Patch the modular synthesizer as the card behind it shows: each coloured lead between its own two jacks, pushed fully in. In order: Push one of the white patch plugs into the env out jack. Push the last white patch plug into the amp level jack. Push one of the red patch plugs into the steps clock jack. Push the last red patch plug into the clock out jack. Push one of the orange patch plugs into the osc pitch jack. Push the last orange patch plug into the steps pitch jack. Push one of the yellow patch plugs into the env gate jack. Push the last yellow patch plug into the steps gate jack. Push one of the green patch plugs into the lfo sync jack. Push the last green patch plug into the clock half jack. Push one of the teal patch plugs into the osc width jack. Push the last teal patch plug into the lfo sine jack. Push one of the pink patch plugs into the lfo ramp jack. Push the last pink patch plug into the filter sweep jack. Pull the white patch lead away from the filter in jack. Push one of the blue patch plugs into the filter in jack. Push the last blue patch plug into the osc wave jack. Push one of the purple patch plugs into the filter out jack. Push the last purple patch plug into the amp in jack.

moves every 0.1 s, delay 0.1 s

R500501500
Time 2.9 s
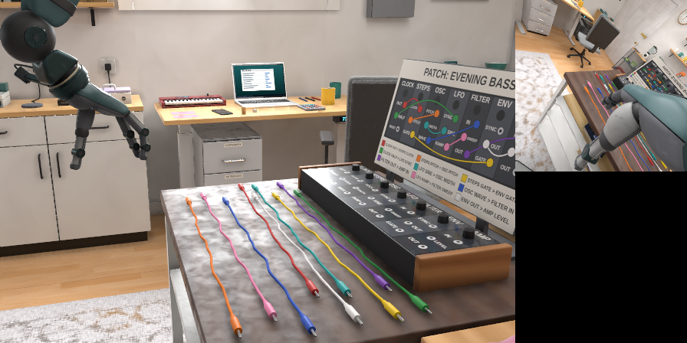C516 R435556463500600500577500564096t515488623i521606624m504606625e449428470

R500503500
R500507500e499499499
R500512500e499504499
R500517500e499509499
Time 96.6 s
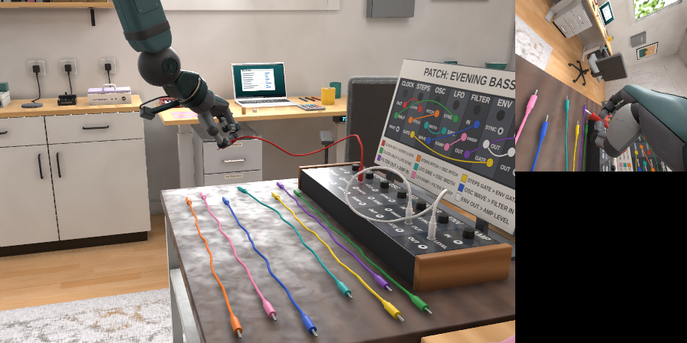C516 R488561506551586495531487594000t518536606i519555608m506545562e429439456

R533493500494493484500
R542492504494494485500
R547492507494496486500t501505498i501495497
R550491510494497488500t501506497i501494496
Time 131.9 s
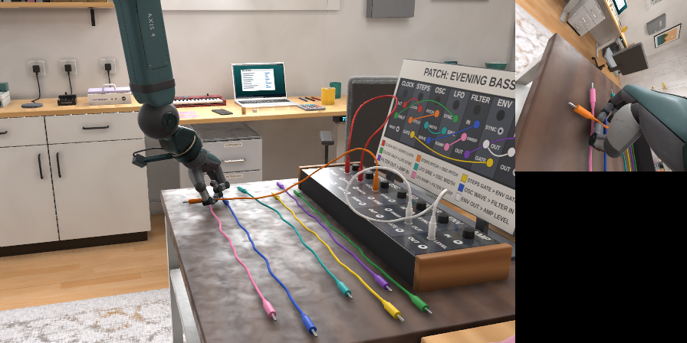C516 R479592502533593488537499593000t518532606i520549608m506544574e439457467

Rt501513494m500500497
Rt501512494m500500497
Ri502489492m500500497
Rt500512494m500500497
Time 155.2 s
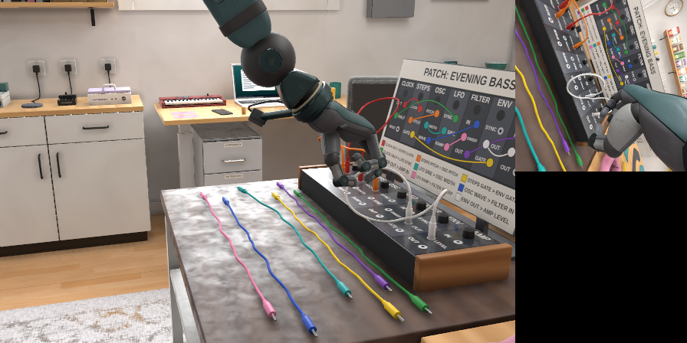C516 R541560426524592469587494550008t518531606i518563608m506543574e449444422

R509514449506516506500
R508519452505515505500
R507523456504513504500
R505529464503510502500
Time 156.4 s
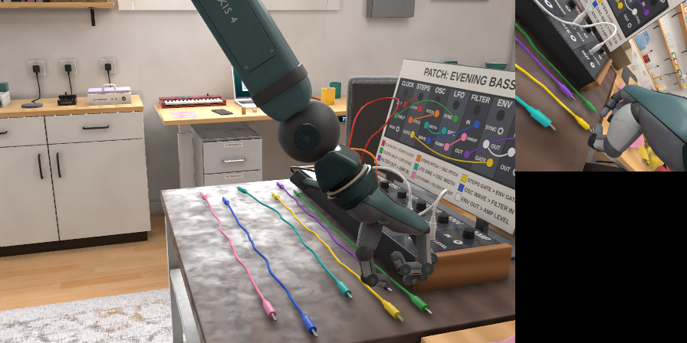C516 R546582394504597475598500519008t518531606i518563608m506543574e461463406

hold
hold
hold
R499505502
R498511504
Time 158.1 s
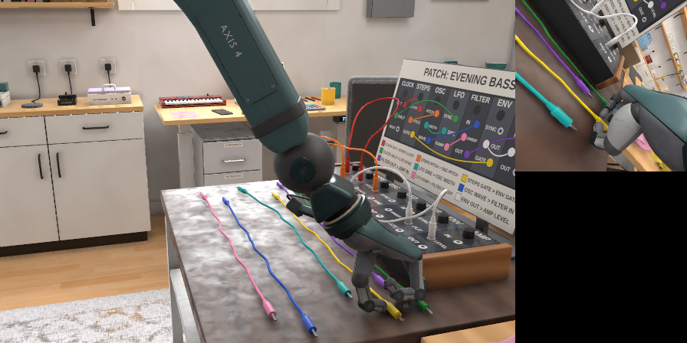C516 R545593396505597475598500520002t518534606i518559608m506543574e464471406

Rt500501500i501495500
Rt500497500i500499500
Rt501504497i501495497m500500498
Rt501511493i502490493m500500497
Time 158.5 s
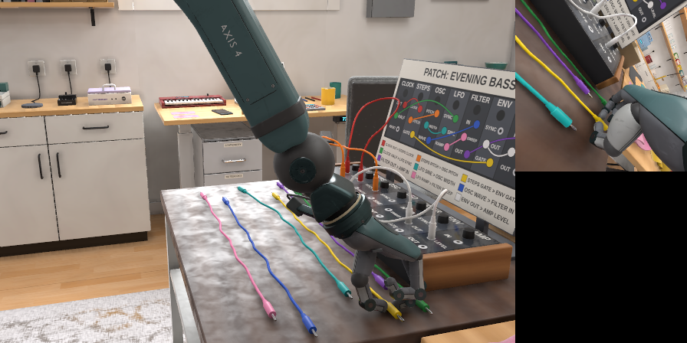C516 R545593396505597475598500520001t518534607i519557608m506543574e464470406

Rt502516490i503486490m500500497
Rt501513493i502488492m500500497
Rt501510496i501489495m500500497
Rt501505499i501493497m500500497
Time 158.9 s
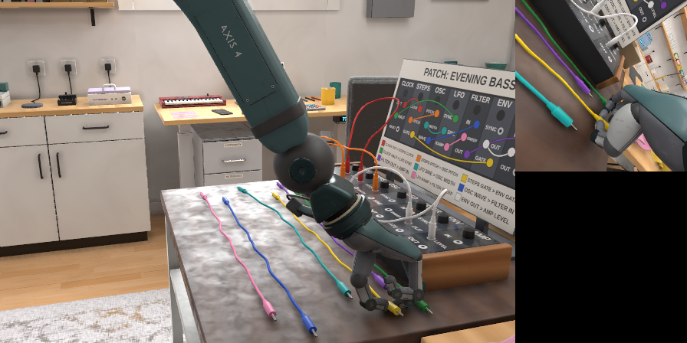C516 R545593396505597475598500520000t518537604i519556607m506544571e464471406

Rm500500497
Rm500500497
Rt500506497m500500497
Rt500508496i501492495m500500497
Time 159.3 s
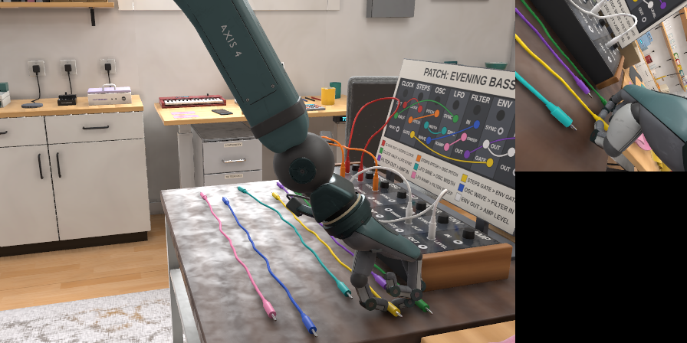C516 R545593396505597475598500520000t518536606i519556608m506544567e464470406

R500497500500501499500t500505498i501494497m500500497
R500489499501502498500t500504498m500501498
R500479500504505497500i501495497m500501498
R500472502507509495500m500501499
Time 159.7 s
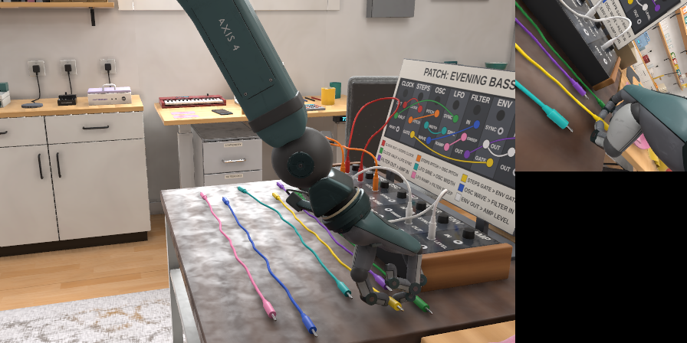C516 R545589396506597476598498518000t518536606i519556608m506544564e464469406

R502470505509511493500t501504499
R502472507510512492500
R503475508511512492500t501503499
R503476508512512492500
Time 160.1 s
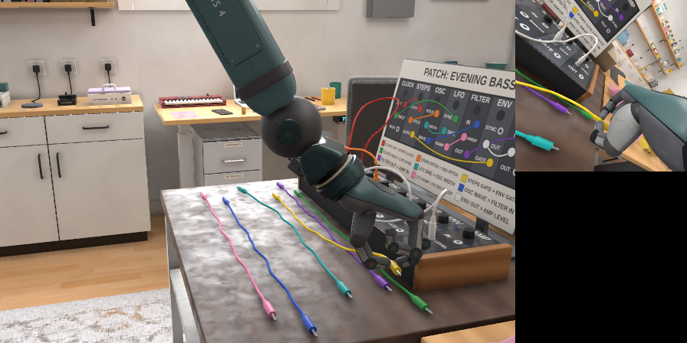C516 R546577399513598488599487501000t518536606i519556608m506545563e460460407

R503478508512512492500
R502479508513511492500
R503480508513511492500
R503481509513510491500
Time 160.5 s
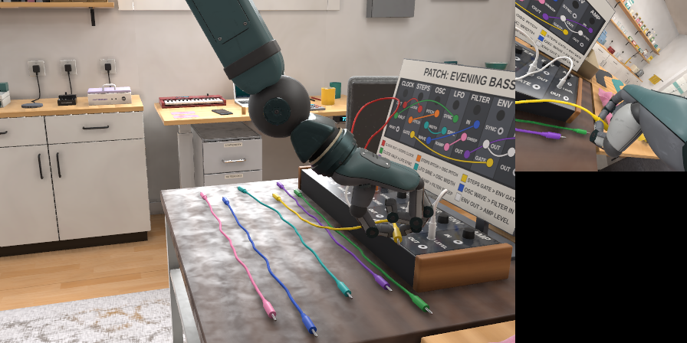C516 R547567403524597503596477481000t518536606i519555608m506545563e456454408

R503483510513510491500
R503485511514509492500
R504486512514509492500
R504487513515508491500
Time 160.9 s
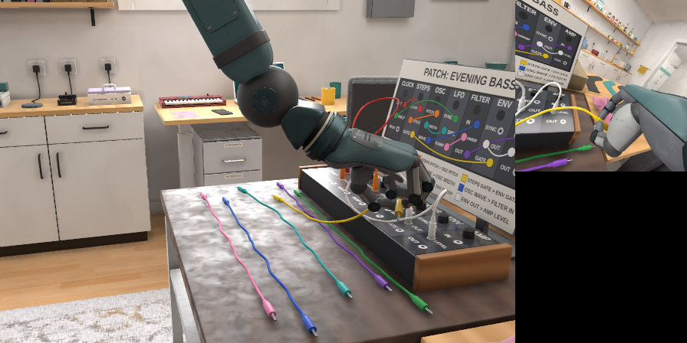C516 R549560407537591518589472463000t518536606i519555608m506545563e454450410

R504489513515508491500
R504491514515507492500
R505492515515506492500
R505493515516506492500
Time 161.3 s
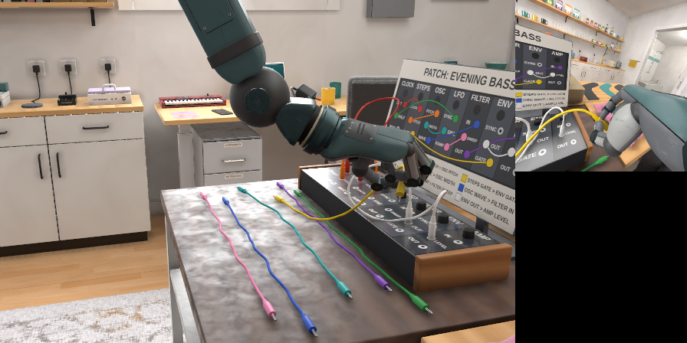C516 R551554413550581532580471448000t518536606i519555608m506545563e453449411

R505495516517506492500
R505496516517505492500
R506498517516504492500t500503499
R507498517516504492500
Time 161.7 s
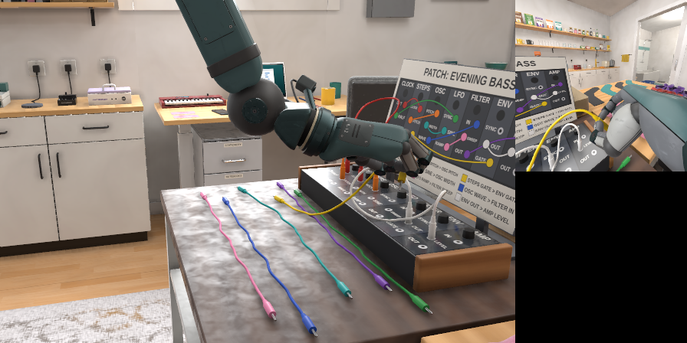C516 R554551420561565545573477435000t518536606i519555608m506545563e455451414

R506499517517503493500
R506500517517503493500
R506502517518502493500
R506504517518502493500
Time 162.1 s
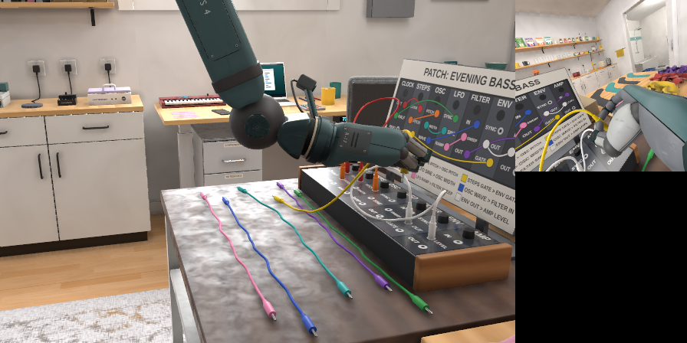C516 R557550428569546556568487428000t518535606i519555608m506545563e458456417

R506508516518501493500
R506511516517501493500
R505523514516501494500
R504536511515501495500
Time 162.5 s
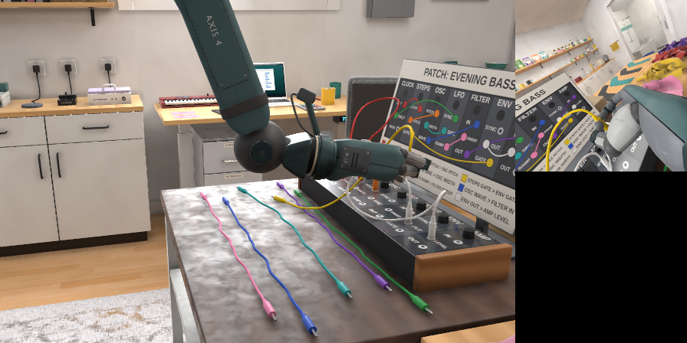C516 R559552435573524564566499425000t518535606i519555608m506545563e462464420

R503541507511500497500
R502535503506500498500
R500525500
R500516499
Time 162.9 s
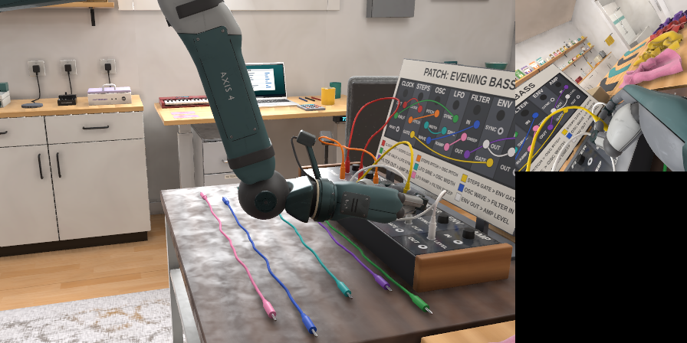C516 R560566438574512566565507425000t518535606i519555608m506545563e468480422

R500510499
R500505499
hold
hold
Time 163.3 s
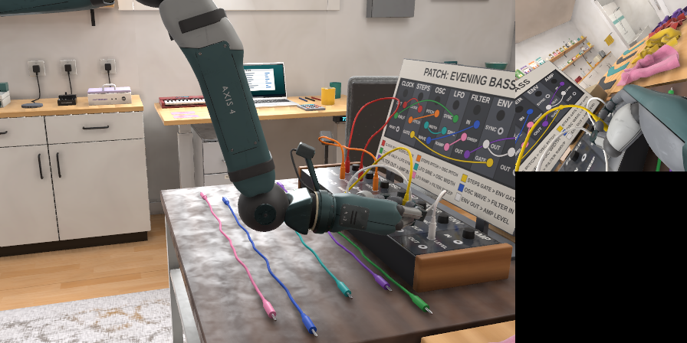C516 R560570438574512566565507425000t518535606i519555608m506545563e469484422

hold
Rt500506497i501493495
Rt501508497i502492495
Rt501509496i502491494
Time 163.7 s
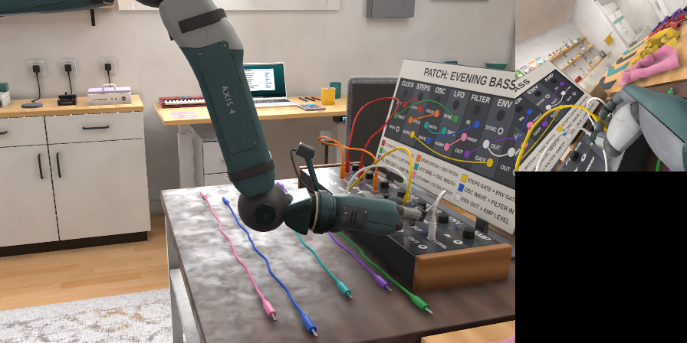C516 R560570437574512566565507425000t518536606i519555608m506545563e469484422

hold
hold
R501503500498500502500
R501506499497500504500
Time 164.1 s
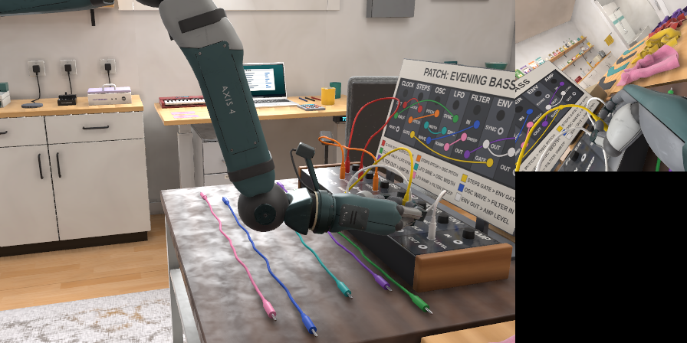C516 R560570437574512566565507425000t518536606i519555608m506545563e469484422

R501506499497500503500
R501506500
R501506500500500501500
R500505500
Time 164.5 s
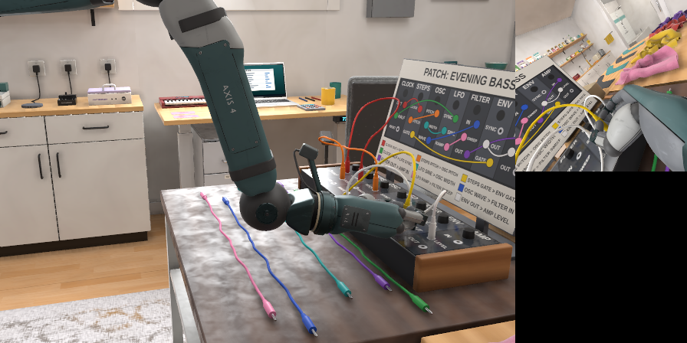C516 R561572437574517565565507425000t518536606i519555608m506545563e469484422

R498503500
R497503500499500500500
R497502500495499503500
R497502499490498506500
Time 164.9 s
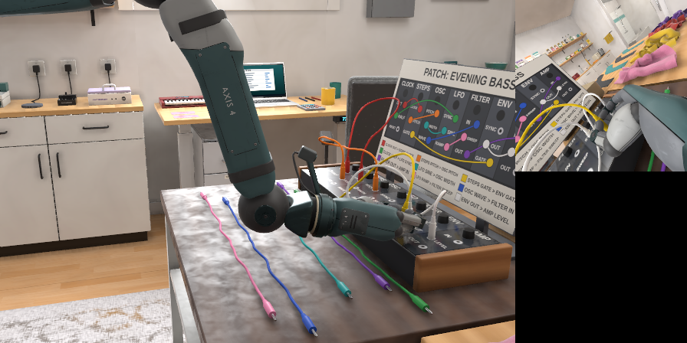C516 R560573437573518565565507425000t518536606i519555608m506545563e469485422

R497501499488498507500i502489493
R498501500488497507500i502490494
R499501500492498505500
R500501500496499502500
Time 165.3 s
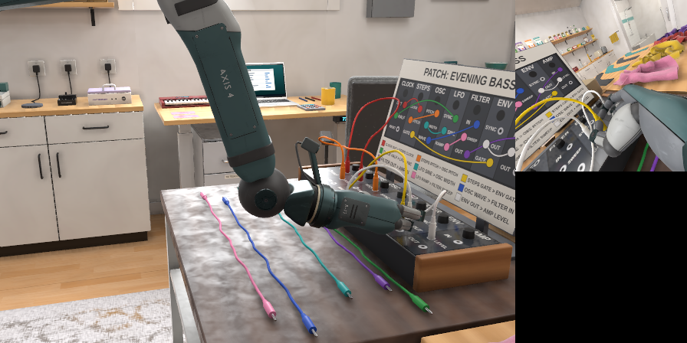C516 R559574437569536563568501426000t519536606i521555608m506545563e468479422

Rt500510495i501490493
Rt500512494i502488492
Rt500514493i502486491
Rt501516491i503484489
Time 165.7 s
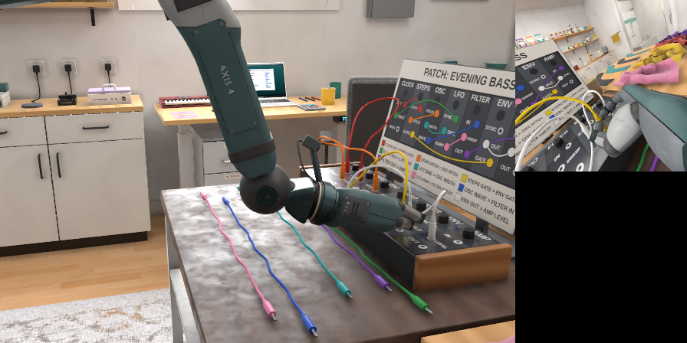C516 R559574437568537563568500427000t518535607i519555608m506545563e467478422

R499502500t502518489i504482487
R499503499t502519488i504481485
R499505499
hold
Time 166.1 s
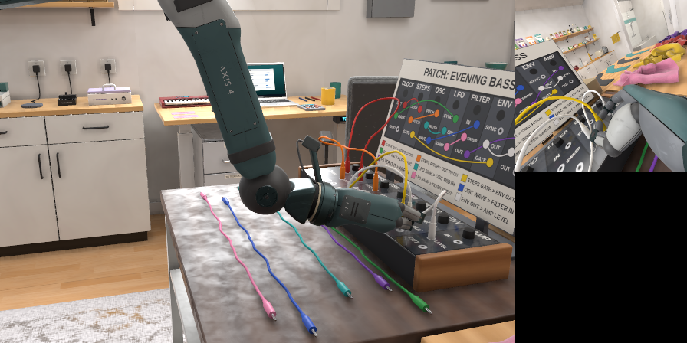C516 R559574437568537563568500427000t519536607i519555608m506545563e467478422

hold
hold
hold
R499505500
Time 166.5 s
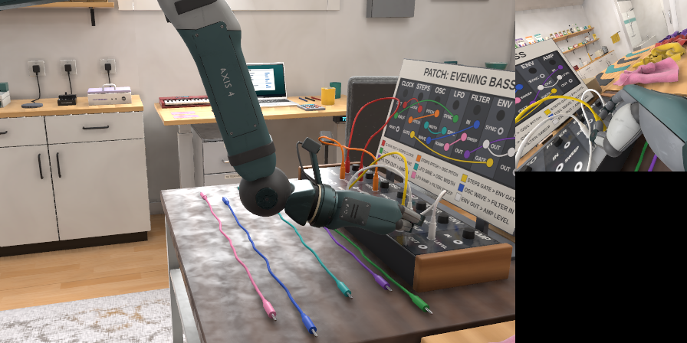C516 R559574437568537563568500427000t519536607i519555608m506545563e468479422

R499507500t502521487i505480484
R499509500
R498509500
R498512500t501520487i505480484
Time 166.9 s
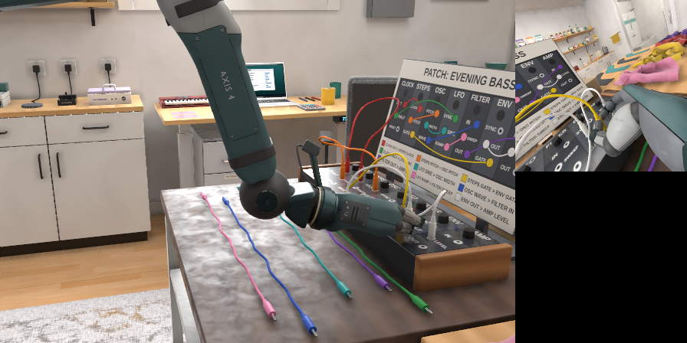C516 R559575437568537563568499427000t520536606i519555608m506545563e468480422

R498512501
R498514501
R498514500t499519489
R498511500
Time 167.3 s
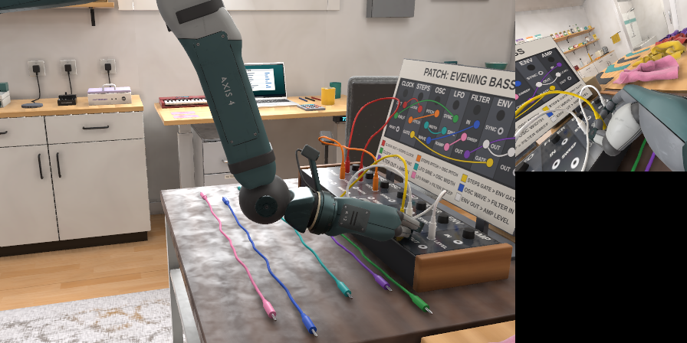C516 R559577437568537563568499427000t521537605i519555608m506545563e468482422

R498511500t500520487i505480485
hold
hold
R499505500t499510495i502489494
R500501500t499500500i500499500
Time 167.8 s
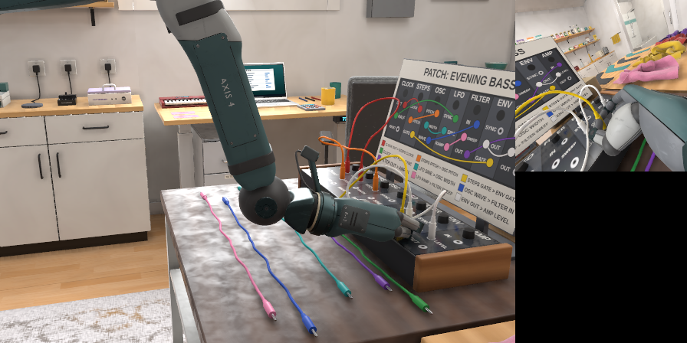C516 R559577437568537563568499427000t521537605i519556608m506545563e468482422

R500500500t500498500i500502500
R501500501t500496501i499504499
R501500501t501497500
Rt500498500
